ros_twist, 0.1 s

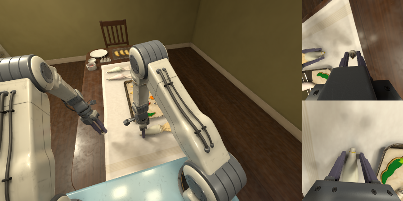R 639 -84 24, 0 0 -100, 100 -1 0, 42. L 673 136 87, -29 -29 -91, 19 92 -35, 23. Camera 237 -22 731, 67 -19 -72, -28 -96 0

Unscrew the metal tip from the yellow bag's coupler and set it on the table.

right_twist: {linear: {x: -0.003, y: -0.002, z: 0.144}, angular: {x: 0.00, y: 0.00, z: 0.00}}
right_gripper: {position: 0.042}
left_twist: {linear: {x: 0.019, y: 0.066, z: -0.037}, angular: {x: 0.15, y: -0.36, z: -0.63}}
left_gripper: {position: 0.021}
